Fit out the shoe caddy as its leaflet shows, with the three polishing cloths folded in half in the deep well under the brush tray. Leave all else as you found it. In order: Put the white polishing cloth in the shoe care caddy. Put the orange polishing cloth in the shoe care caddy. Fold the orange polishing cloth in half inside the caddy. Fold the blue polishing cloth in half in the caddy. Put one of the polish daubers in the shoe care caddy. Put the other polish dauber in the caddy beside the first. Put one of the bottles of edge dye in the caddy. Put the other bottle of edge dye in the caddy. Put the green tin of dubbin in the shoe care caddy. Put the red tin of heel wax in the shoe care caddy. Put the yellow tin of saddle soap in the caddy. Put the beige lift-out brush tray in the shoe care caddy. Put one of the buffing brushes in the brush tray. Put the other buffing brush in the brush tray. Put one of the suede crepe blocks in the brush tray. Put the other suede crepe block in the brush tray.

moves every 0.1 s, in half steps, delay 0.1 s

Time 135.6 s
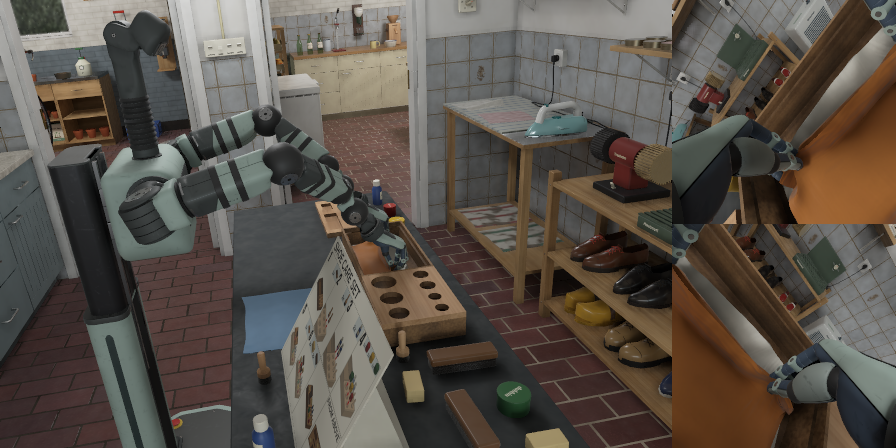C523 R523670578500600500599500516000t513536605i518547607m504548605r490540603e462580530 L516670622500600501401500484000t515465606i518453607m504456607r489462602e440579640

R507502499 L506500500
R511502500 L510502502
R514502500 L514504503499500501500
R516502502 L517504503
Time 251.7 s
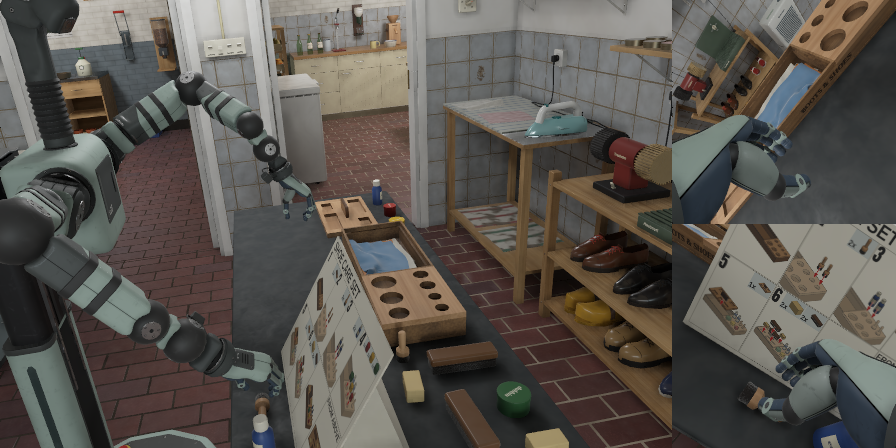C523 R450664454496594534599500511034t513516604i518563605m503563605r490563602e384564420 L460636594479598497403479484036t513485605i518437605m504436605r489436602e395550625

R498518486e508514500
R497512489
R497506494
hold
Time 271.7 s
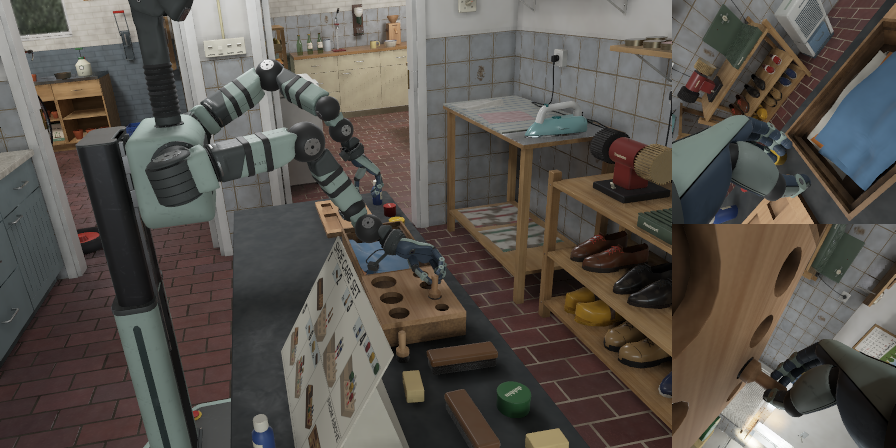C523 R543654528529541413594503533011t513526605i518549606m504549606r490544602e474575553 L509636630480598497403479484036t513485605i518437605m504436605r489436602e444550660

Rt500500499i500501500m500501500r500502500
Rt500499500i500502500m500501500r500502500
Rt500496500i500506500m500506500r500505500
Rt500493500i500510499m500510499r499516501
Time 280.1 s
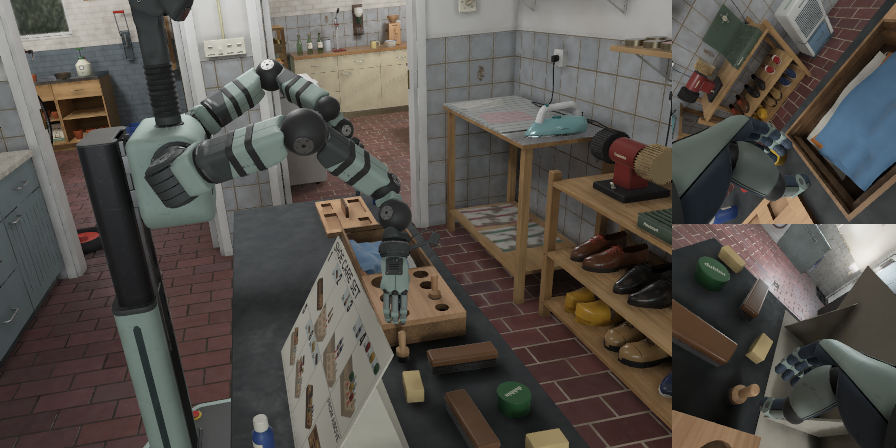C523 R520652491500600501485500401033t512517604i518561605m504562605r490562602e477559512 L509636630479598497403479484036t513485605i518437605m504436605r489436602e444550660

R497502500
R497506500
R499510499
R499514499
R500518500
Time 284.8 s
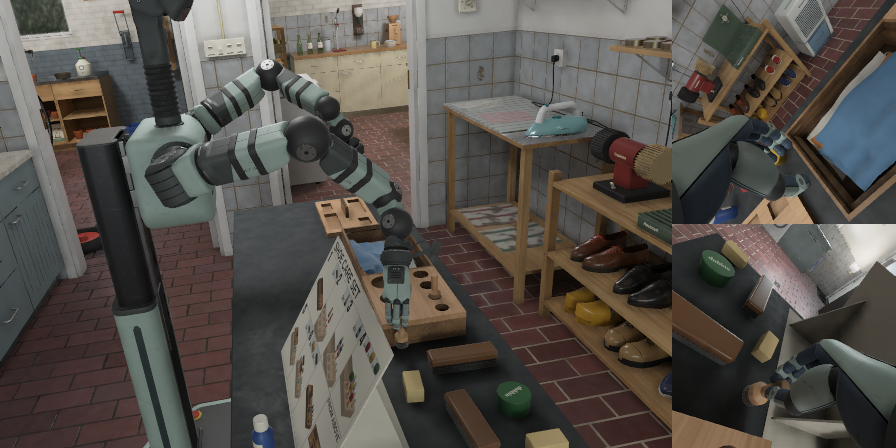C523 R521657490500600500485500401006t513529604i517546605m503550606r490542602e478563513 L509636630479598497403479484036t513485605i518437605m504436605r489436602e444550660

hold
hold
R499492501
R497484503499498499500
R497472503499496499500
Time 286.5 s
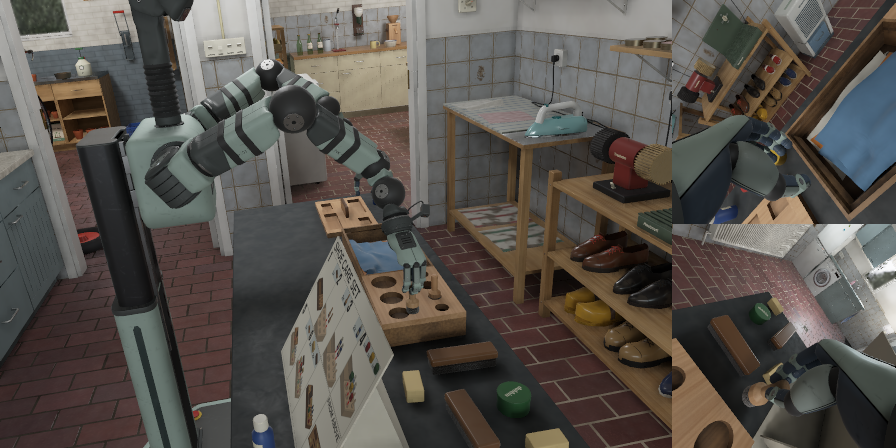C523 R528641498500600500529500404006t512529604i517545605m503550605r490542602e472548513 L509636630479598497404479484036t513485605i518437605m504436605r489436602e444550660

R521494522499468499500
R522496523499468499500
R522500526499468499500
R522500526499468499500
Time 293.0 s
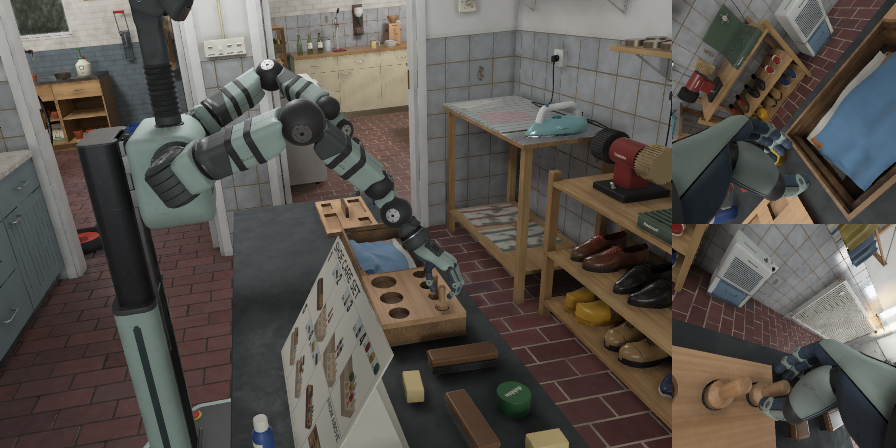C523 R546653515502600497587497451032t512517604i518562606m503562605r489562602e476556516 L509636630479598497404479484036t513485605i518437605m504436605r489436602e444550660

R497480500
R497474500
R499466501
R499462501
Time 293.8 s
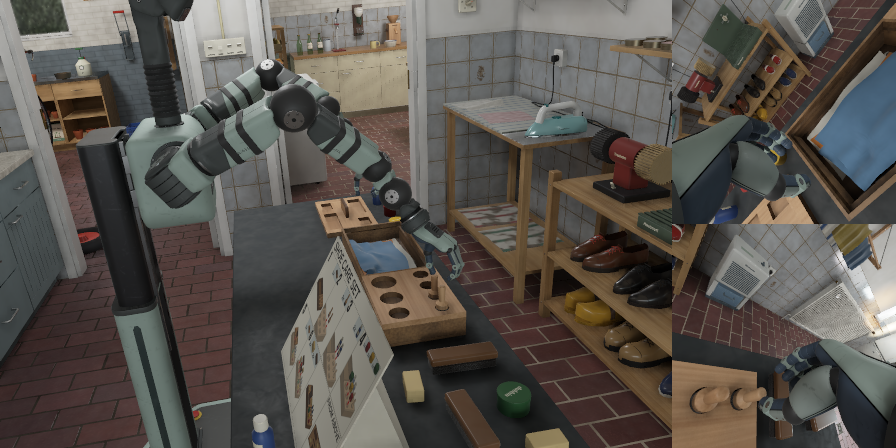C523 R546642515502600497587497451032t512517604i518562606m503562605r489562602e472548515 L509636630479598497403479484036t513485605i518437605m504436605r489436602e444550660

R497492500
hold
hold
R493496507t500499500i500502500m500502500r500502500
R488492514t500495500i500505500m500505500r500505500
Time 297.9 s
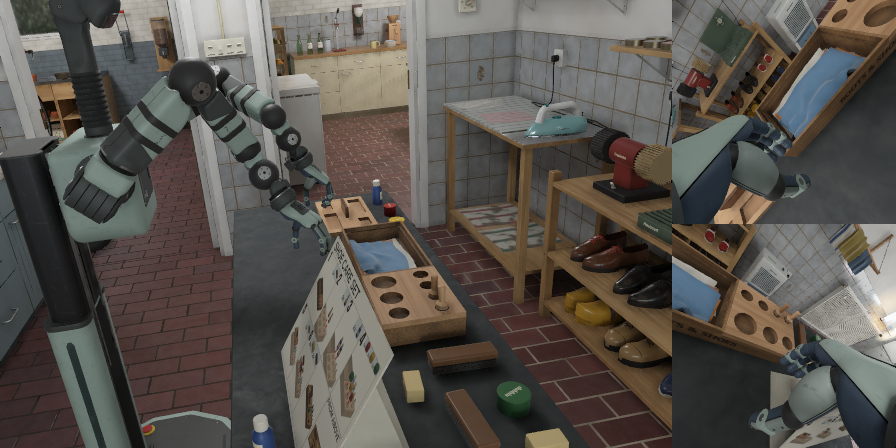C523 R470634540500600500591500459065t512500604i518578606m503578605r489579602e422533519 L470636615480598497403479484036t513485605i518437605m504436605r489436602e405550645

B456492499
B466494500
B478497500
hold
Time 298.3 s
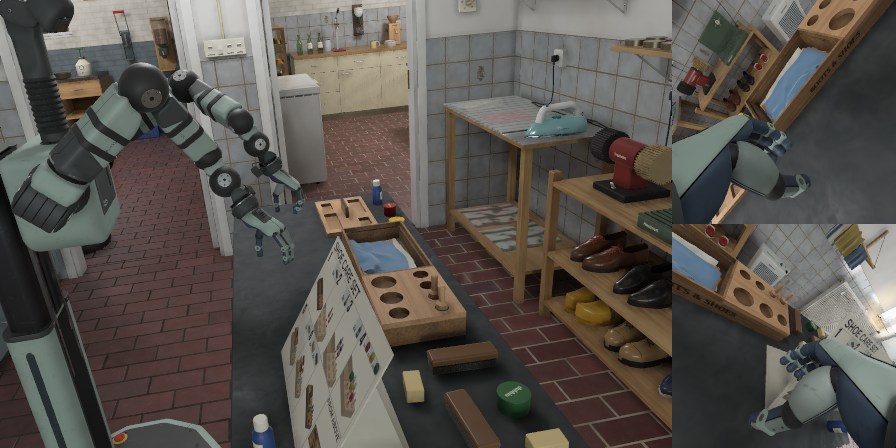C523 R451634532500600500591500459065t512500604i518578606m503578605r489579602e403533512 L451635607480598497403480484036t513485605i518437605m504436605r489436602e387550637

hold
hold
hold
hold
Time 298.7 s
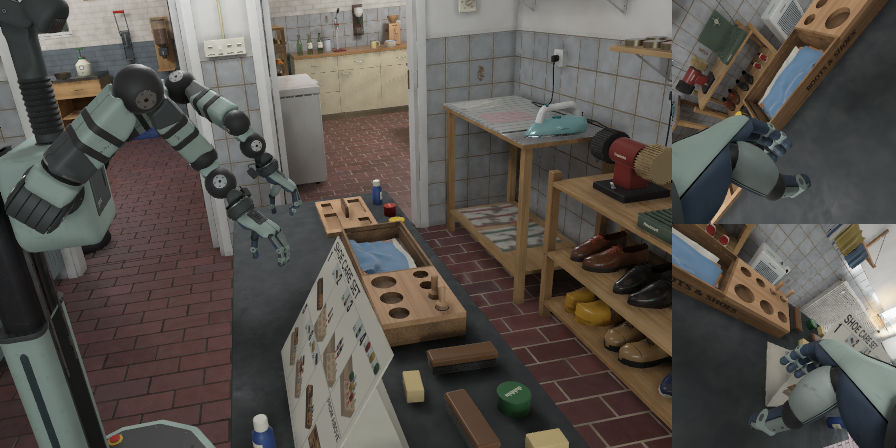C523 R450635532500600500591500459065t512500604i518578606m503578605r489579602e401533512 L450636607479598497404479484036t513485605i518437605m504436605r489436602e385550637

hold
hold
hold
hold
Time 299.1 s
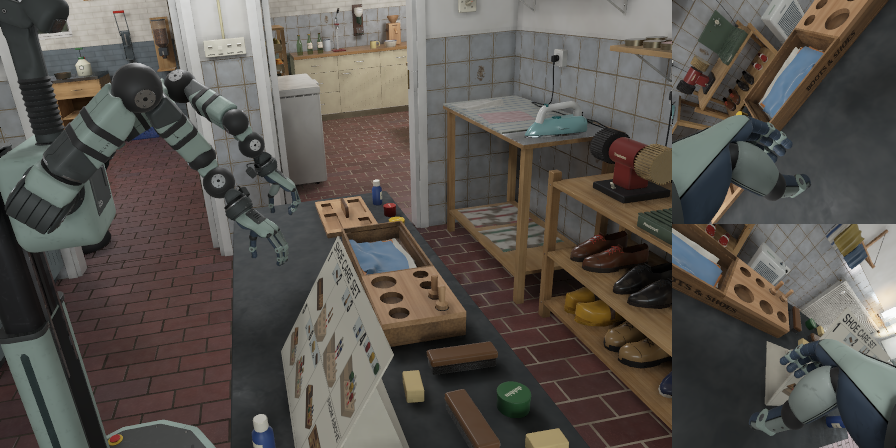C523 R449634532500600500591500459065t512500604i518578606m503578605r489579602e401533511 L449635607480598497403479484036t513485605i518437605m504436605r489436602e384550637

hold
R496498490
R492498477
R493498460500502500500
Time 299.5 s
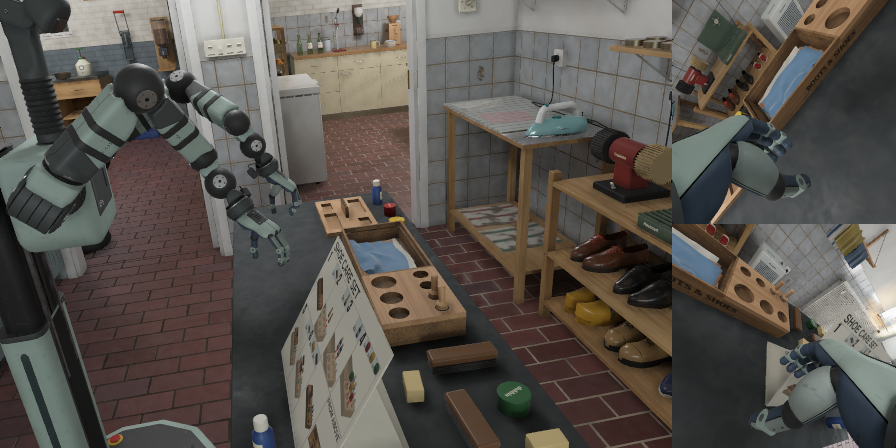C523 R450635531500600500591500459065t512500604i518578606m503578605r489579602e401532511 L449636607479598497403479484036t513485605i518437605m504436605r489436602e384550637

R493498443500504500500
R493500426500506500500
R491500418500506500500
R489498413500506500500
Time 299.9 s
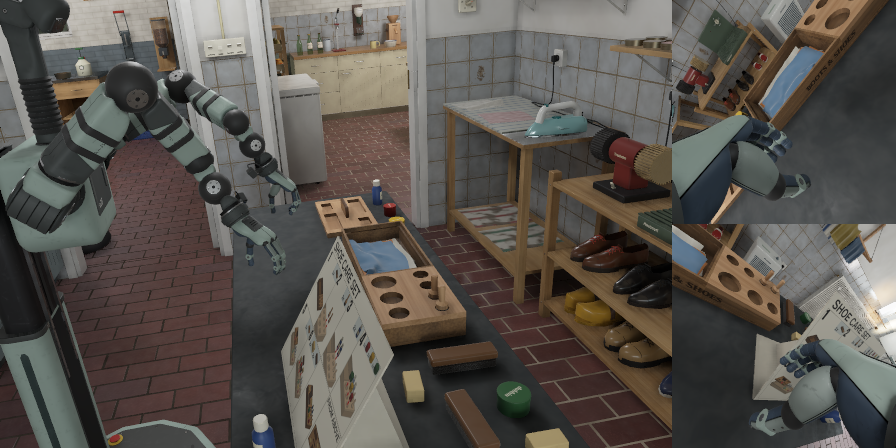C523 R449635520500600500590500456065t512500604i518578606m503578605r489579602e401531503 L449636607479598497403479484036t513485605i518437605m504436605r489436602e384550637

R489498413500504500500
R492498414500504500500
R494500415500506500500
R497500415500506500500
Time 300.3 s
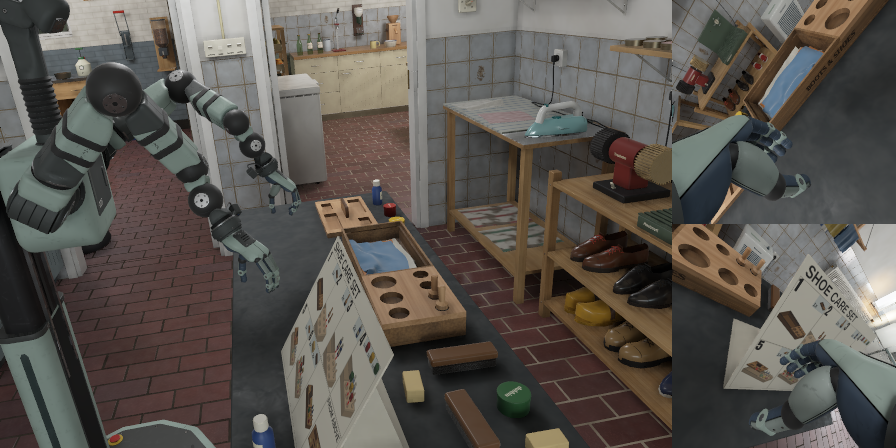C523 R447634501500600500588500453065t512500604i518578606m503578605r489579602e398530487 L449636607479598497403479484036t513485605i518437605m504436605r489436602e384550637

R502500415500504500500
R504500414500504500500e479516426
R506500414499504499500e476518429
R506500414499504499500
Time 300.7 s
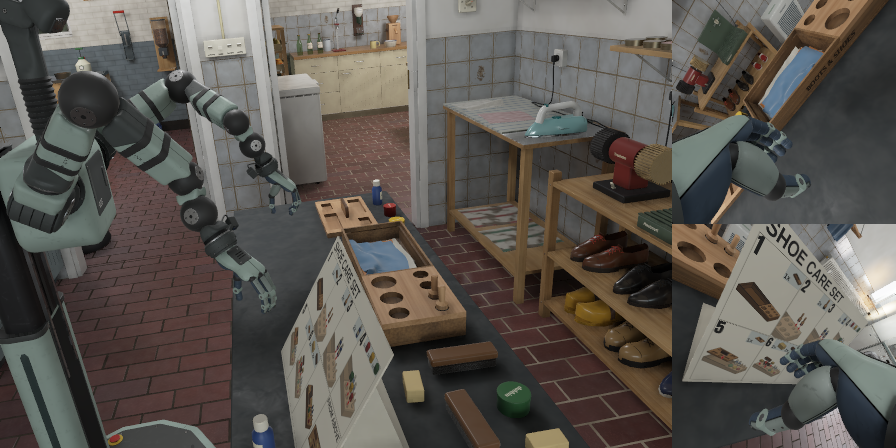C523 R448635482500600500587501450065t512500604i518578606m503578605r489579602e393531471 L449636607479598497403479484036t513485605i518437605m504436605r489436602e384550637

R506500417500504500500
R506500417500504500500
R506500417499504499500
R505500415499504499500
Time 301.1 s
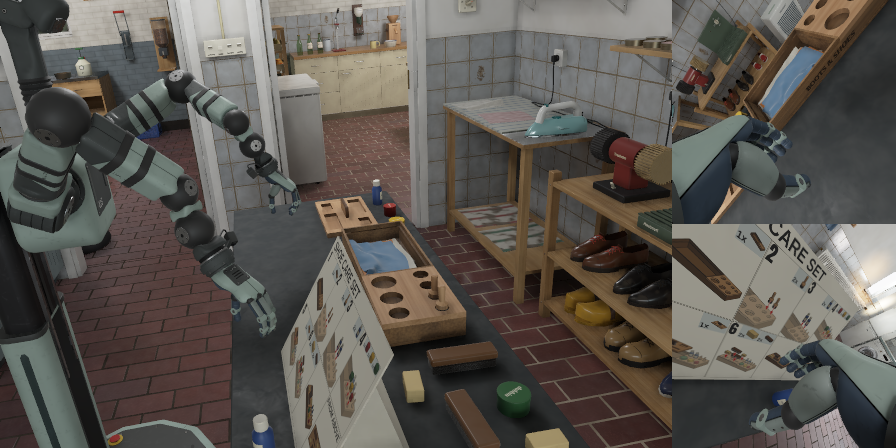C523 R450635463500600500585500448065t512500604i518578606m503578605r489579602e387535458 L449636607479598497403479484036t513485605i518437605m504436605r489436602e384550637

R506500417500504500500
R508504424500504500500
R506506434
R504510444
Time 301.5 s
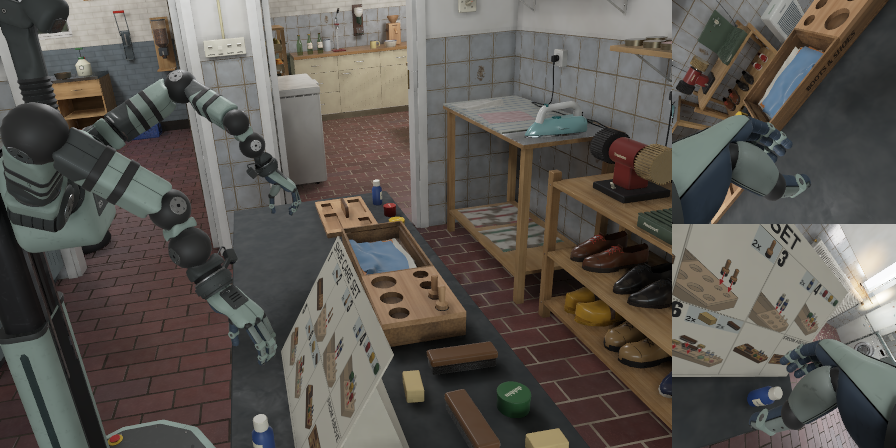C523 R452636446500600500584500445065t512500604i518578606m503578605r489579602e382539450 L449636607479598497403479484036t513485605i518437605m504436605r489436602e384550637

R504514452499502499500
R505516459
R505518465e509528486
R505516470500500500500e506526486
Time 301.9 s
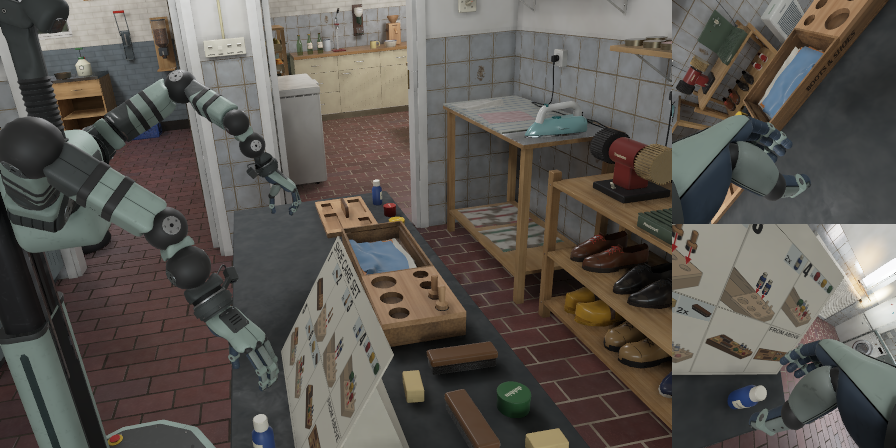C523 R454639434500600500583500444065t512500604i518578606m503578605r489579602e382543446 L449636607479598497403479484036t513485605i518437605m504436605r489436602e384550637

R503514475
R500508483
R497504491
R497500497
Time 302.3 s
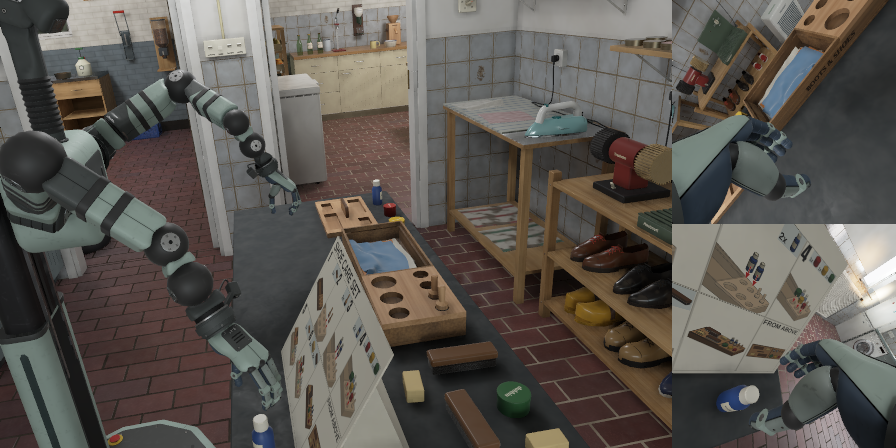C523 R455643427500600500583500444065t512500604i518578606m503578605r489579602e382547444 L449636607479598497403479484036t513485605i518437605m504436605r489436602e384550637

hold
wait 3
R497496503
R497496506
hold
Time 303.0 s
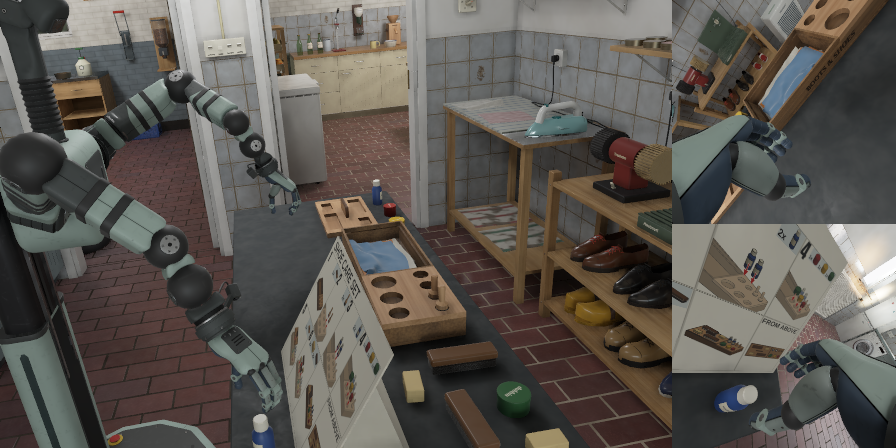C523 R455644427500600500583500444065t512500604i518578606m503578605r489579602e382547444 L449636607479598497403479484036t513485605i518437605m504436605r489436602e384550637

hold
hold
R497502500
R497506500
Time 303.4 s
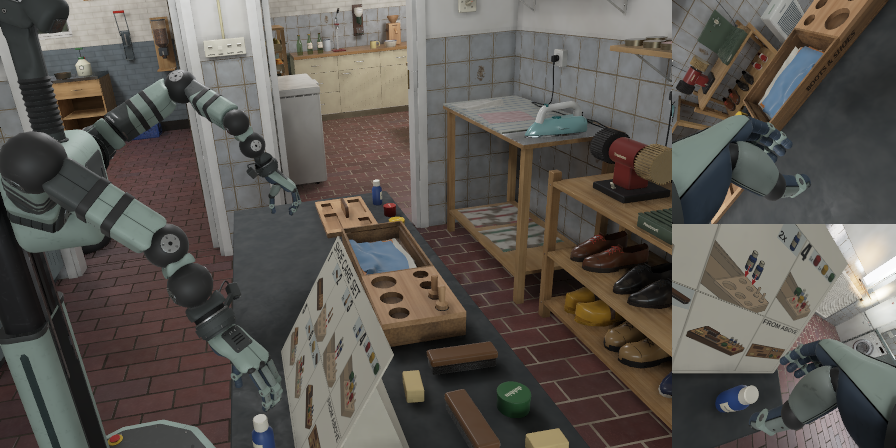C523 R455644427500600500583500444065t512500604i518578606m503578605r489579602e382547444 L449636607479598497403479484036t513485605i518437605m504436605r489436602e384550637

R496512501
R496520501
R497526503
R499530501
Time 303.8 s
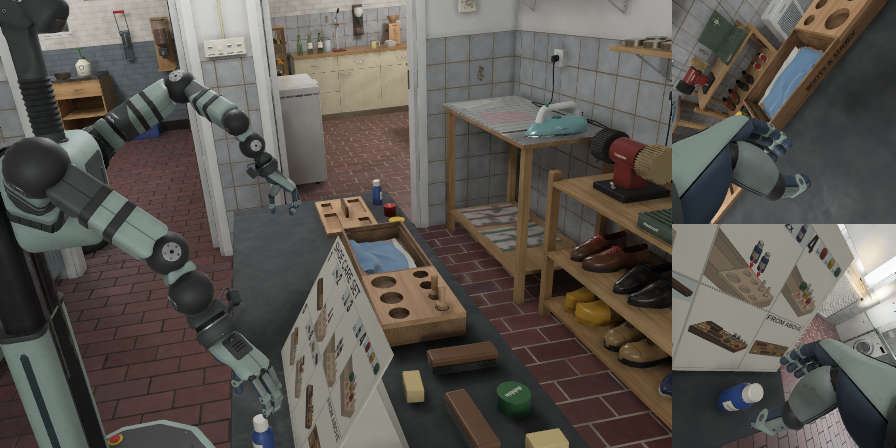C523 R455648427500600500583500444065t512500604i518578606m503578605r489579602e383549443 L449636607479598497403479484036t513485605i518437605m504436605r489436602e384550637

R497530500
R497528500
R496528501
R496526501
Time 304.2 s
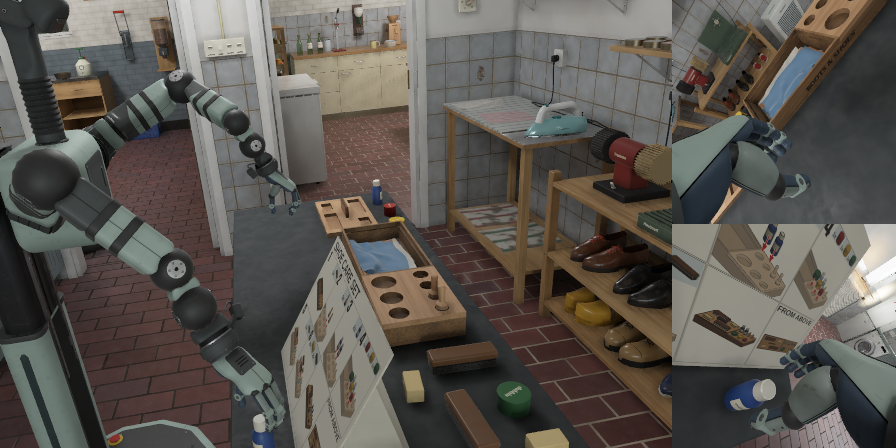C523 R455655427500600500583500444065t512500604i518578606m503578605r489579602e386554443 L449636607479598497403479484036t513485605i518437605m504436605r489436602e384550637

R497524503
R497526500
R497526500
R496524501
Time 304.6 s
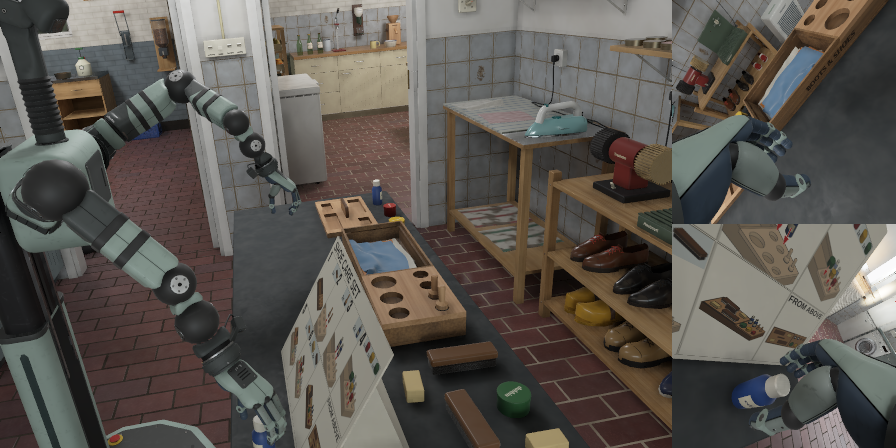C523 R455661427500600500583500444065t512500604i518578606m503578605r489579602e388558442 L449636607479598497403479484036t513485605i518437605m504436605r489436602e384550637

R497520503
R497516503
R499510501
R499506501
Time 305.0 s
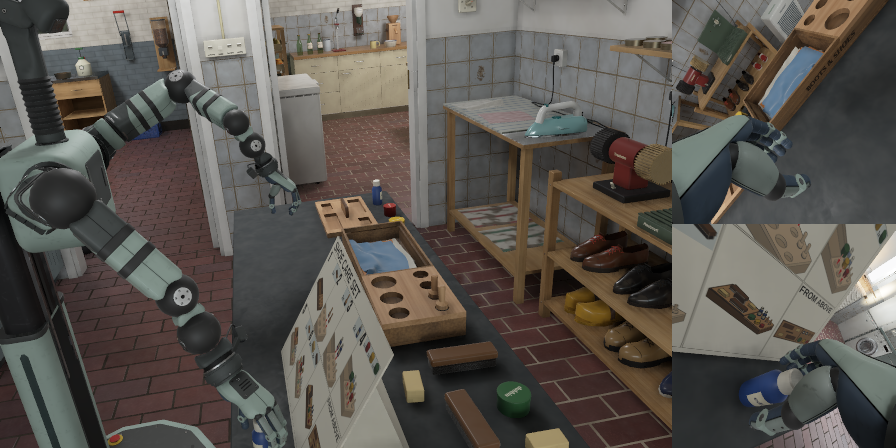C523 R455666427500600500583500444065t512500604i518578606m503578605r489579602e390561442 L449636607479598497403479484036t513485605i518437605m504436605r489436602e384550637

hold
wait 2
Rt500504500i500498500m500497500r500497500
Rt500506500i500496500m500495500r500495500
hold
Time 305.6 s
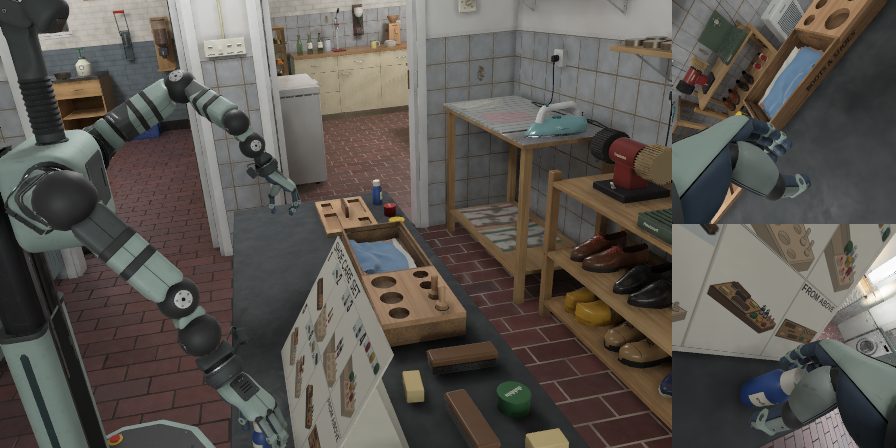C523 R455667427500600500583500444063t512501604i518577606m503577605r489578602e391562443 L449636607479598497403479484036t513485605i518437605m504436605r489436602e384550637

Rt500506500i500496500m500495500r500495500
Rt500505500i500496500m500495500r500495500
Rt500505500i500496500m500495500r500495500
Rt500505500i500496500m500495500r500495500
Rt500505500i500496500m500495500r500495500
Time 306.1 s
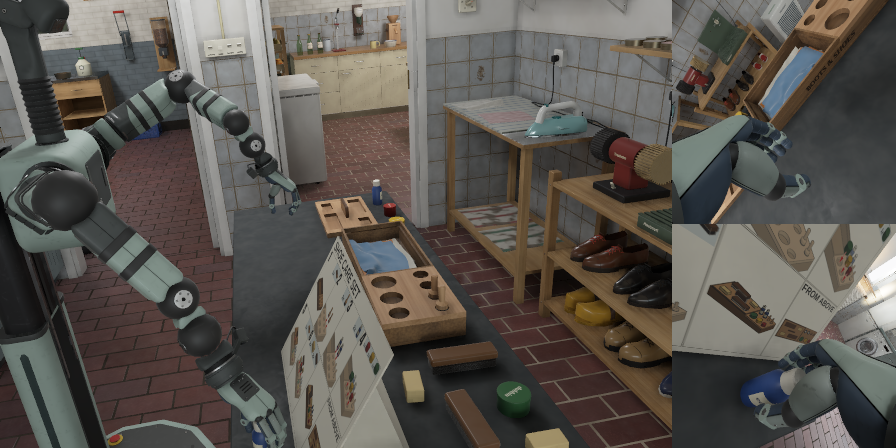C523 R455666427500600500583500444049t512509604i518571606m503570605r489571602e391562443 L449636607479598497403479484036t513485605i518437605m504436605r489436602e384550637

Rt500504500i500496500m500495500r500495500
Rt500504500i500496500m500495500r500495500
Rt500504500i500495500m500495500r500495500
Rt500504500i500495500m500495500r500495500
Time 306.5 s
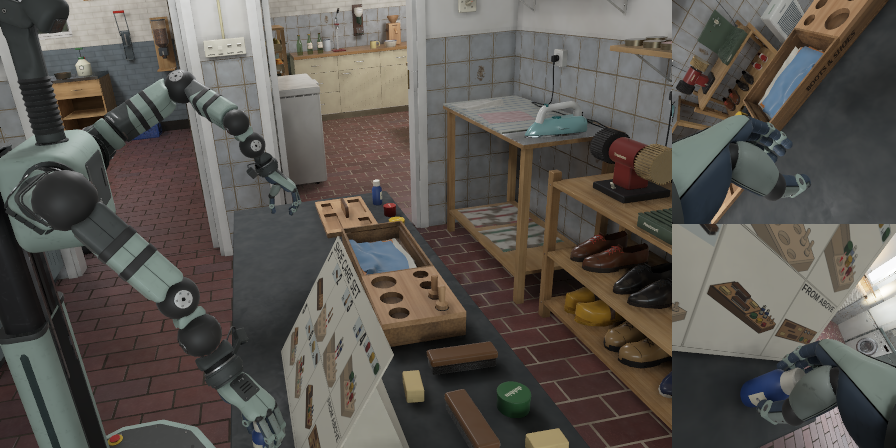C523 R455666427500600500583500444039t512514604i518567606m503564605r489565602e391562443 L449636607479598497403479484036t513485605i518437605m504436605r489436602e384550637

Rt500504500i500494500m500495500r500495500
Rt500499500i500494500m500499500r500495500
Ri500494500r500495500
Rt500501500i500498500m500499500r500495500
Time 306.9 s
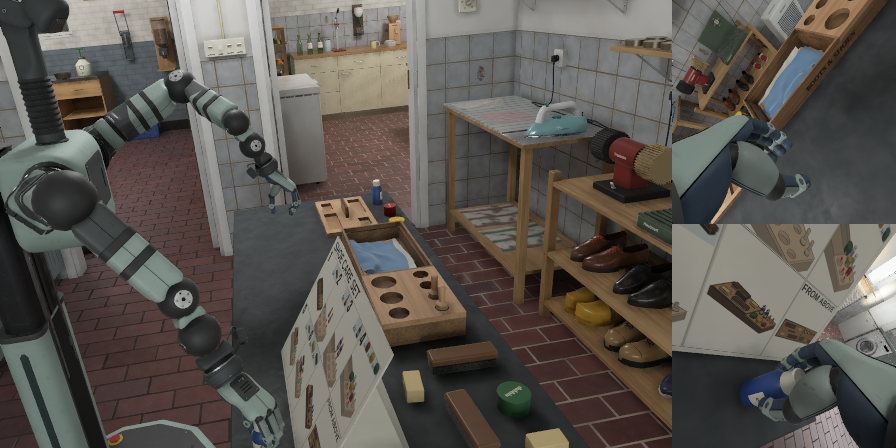C523 R455666427500600500583500444032t513516605i518561606m503560606r489559602e391562443 L449636607479598497403479484036t513485605i518437605m504436605r489436602e384550637

Rt501509499i500497499m500497499
Rt501515497i499495498m500495498
Rt501510499i500497499m500497499
Rt501510498i500495499
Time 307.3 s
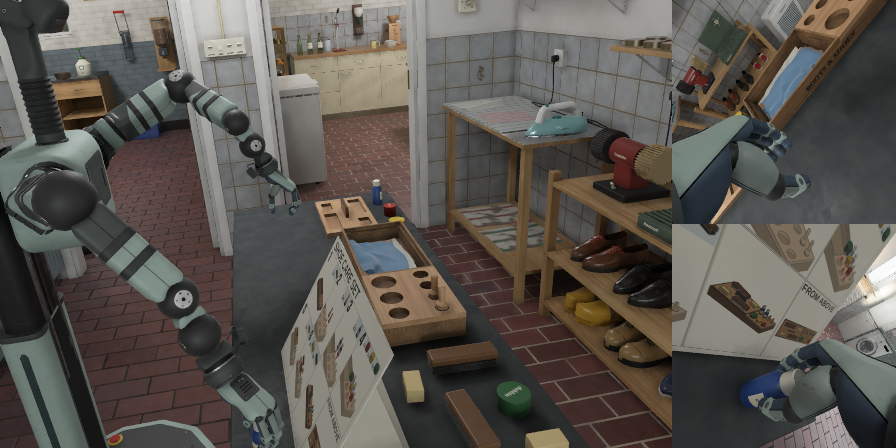C523 R455666427500600500583500444030t513516604i518559605m503560605r489554602e391562443 L449636607479598497403479484036t513485605i518437605m504436605r489436602e384550637

Rt500510498i500493499m501496499
Rt500512498
Rt500513497i499492498m501494498r500499500
R499494501
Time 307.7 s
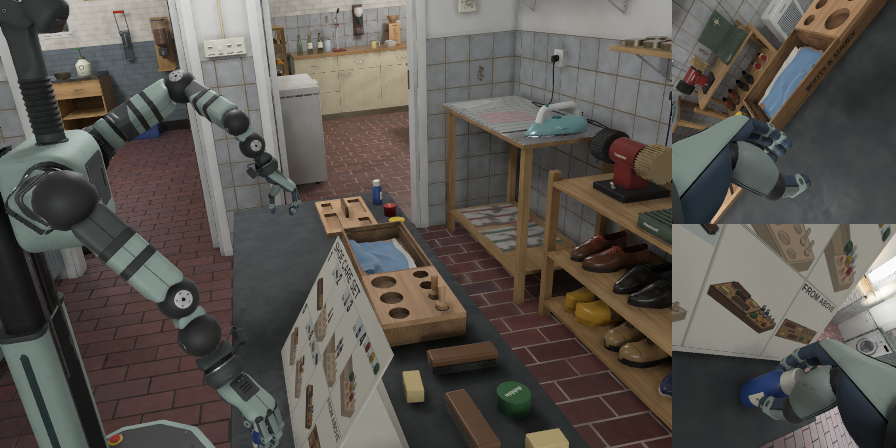C523 R455667427500600500583500444030t513517604i518559606m503560605r489554602e391562443 L449636607479598497403479484036t513485605i518437605m504436605r489436602e384550637

R496490501
R496482501
R496472501
R497464503e486482497
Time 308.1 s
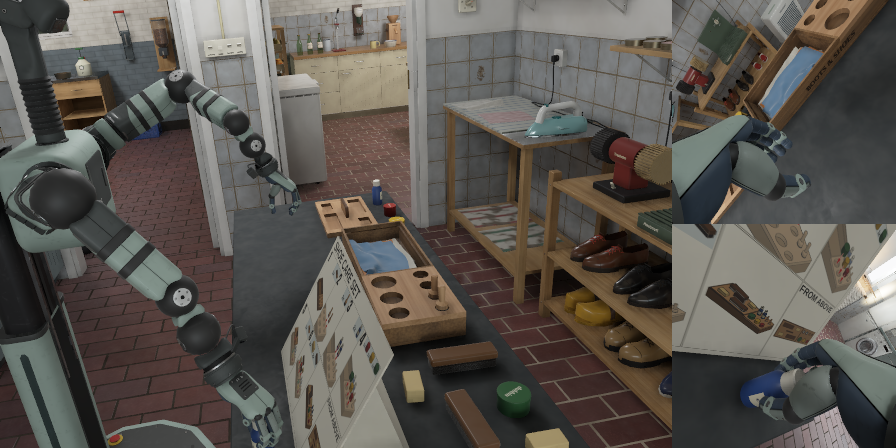C523 R455665427500600500583500444029t512517604i518559605m504560605r490553602e390561442 L449636607479598497403479484036t513485605i518437605m504436605r489436602e384550637

R496458501t502514497i500492498m500494499
R494454503t502515497i500491498
R494454508t502517496i500490498m500493498
R494456520500498500500
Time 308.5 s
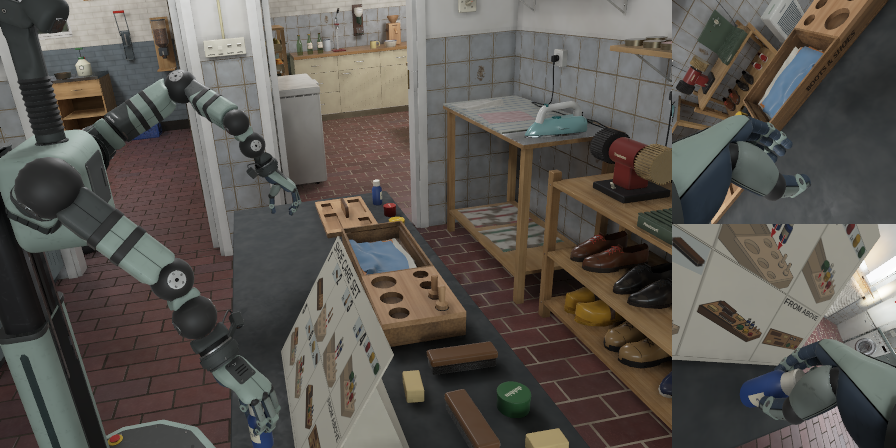C523 R455657427500600500583500444029t513517604i518559605m504559605r490553602e386556442 L449636607479598497403479484036t513485605i518437605m504436605r489436602e384550637

R492460532
R490462548500496500500
R490464559500494500500
R490466568500492500500
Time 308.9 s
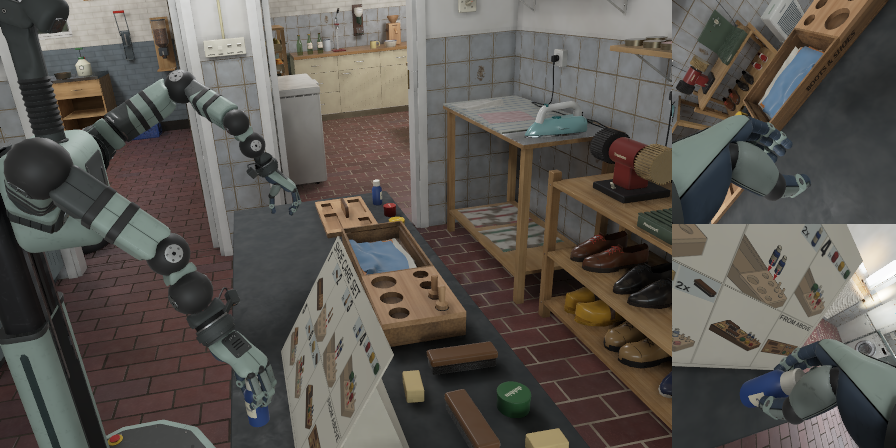C523 R453648433500600500584500446029t513517604i518559605m503559605r490553602e384549444 L449636607479598497403479484036t513485605i518437605m504436605r489436602e384550637

R490468570500492500500
R490470573500492500500e505474523
R491472578500490500500e509478524
R491476580500490500500e513478529
